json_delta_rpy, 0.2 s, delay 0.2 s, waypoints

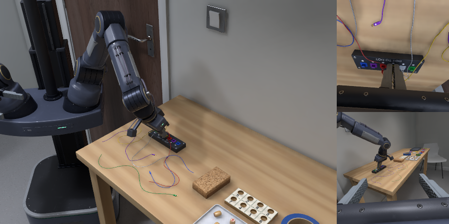R 400 -34 189, 32 94 -7, 95 -33 -1, 110. L 430 479 36, -29 37 -88, -79 -62 0, 3. Camera 1488 410 840, -83 7 -56, 11 99 -3

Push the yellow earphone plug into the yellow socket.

{"right": {"position": {"x": -0.5, "y": 0.4, "z": 0.4}, "rotation": {"roll": 0.0, "pitch": -0.1, "yaw": 0.0}}, "left": {"position": {"x": -0.1, "y": 0.0, "z": -1.8}, "rotation": {"roll": -0.5, "pitch": -0.7, "yaw": -0.1}, "grip": 0.09}}
